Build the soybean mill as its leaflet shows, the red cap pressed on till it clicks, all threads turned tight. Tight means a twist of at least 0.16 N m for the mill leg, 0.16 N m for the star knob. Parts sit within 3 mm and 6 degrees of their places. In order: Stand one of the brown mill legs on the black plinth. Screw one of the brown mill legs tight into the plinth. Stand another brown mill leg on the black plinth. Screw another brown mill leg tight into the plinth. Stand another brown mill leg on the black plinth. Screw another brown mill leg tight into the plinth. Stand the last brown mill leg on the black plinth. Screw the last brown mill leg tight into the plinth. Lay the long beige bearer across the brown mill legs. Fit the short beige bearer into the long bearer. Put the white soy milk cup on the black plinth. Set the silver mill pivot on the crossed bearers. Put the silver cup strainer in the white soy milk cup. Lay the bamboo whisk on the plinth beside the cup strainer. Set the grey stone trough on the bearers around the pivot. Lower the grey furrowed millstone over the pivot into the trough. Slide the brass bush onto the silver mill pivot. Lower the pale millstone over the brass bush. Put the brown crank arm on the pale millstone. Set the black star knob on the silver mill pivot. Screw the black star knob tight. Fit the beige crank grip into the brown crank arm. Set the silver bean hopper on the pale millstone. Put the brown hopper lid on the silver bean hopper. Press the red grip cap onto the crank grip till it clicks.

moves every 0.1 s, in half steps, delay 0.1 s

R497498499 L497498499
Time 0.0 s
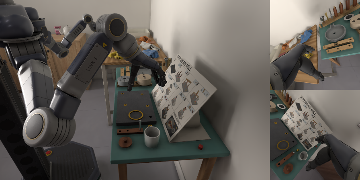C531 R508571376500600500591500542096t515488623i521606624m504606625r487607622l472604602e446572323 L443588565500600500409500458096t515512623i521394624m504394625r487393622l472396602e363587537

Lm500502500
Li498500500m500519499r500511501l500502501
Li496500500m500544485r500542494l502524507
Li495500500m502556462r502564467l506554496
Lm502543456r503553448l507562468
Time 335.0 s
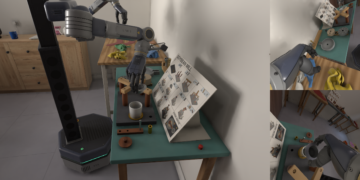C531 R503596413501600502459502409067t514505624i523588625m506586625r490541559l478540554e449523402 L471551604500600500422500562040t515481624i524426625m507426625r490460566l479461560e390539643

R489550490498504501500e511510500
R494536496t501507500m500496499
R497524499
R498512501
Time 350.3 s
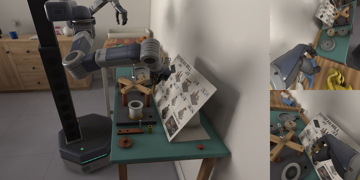C531 R522591414484596524570494571004t515536624i524553625m506557625r490543556l478542551e442562401 L471550604500600500422500562040t515481624i524426625m507426625r490460566l479461560e390539643

R490584476e510528509
R493568488498496501500e504524509
R496552495t499509497i499499500m500493497e503516507
R497534499
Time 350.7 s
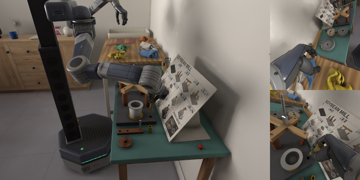C531 R520609408482596523566494575004t515536624i524553625m506557625r490543556l478542551e444568403 L471551604500600500422500562040t515481624i524426625m507426625r490460566l479461560e390539643

R497522499
R498512501i499497499
R498504501
R498500501499500498500
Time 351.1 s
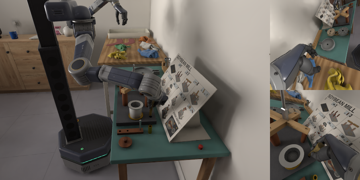C531 R520616407482596522566495575005t515536624i523553625m506558625r490543556l478542551e444570404 L471551604500600500422500562040t515481624i524426625m507426625r490460566l479461560e390539643

hold
hold
R496500502496500495500
R495504502492500492500
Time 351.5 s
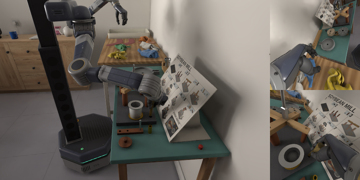C531 R520617407483596522566495575004t515536624i523553625m506558625r490543556l478542551e444570404 L471551604500600500422500562040t515481624i524426625m507426625r490460566l479461560e390539643

R493504503492500491500
R491504504493500490500
R495504502495500493500
R498506501
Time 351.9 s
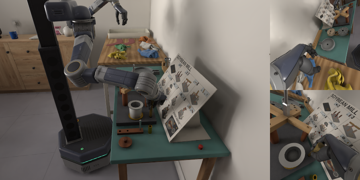C531 R519618408489598517565495575004t515536624i523553625m506558625r490543556l478542551e439572404 L471551604500600500422500562040t515481624i524426625m507426625r490460566l479461560e390539643

R498506501
R498506501
R498504501
hold
